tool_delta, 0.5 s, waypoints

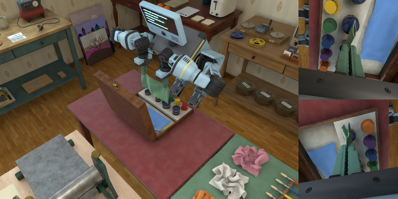R -72 928 1282, 0 100 -1, 74 1 67, 2. L 57 928 1145, 0 100 1, -73 0 -68, 2. Base. Camera 1126, -3 67 74, 100 4 0

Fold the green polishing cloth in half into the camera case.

R444508503500500500501 L555491502499501500499 B500500500
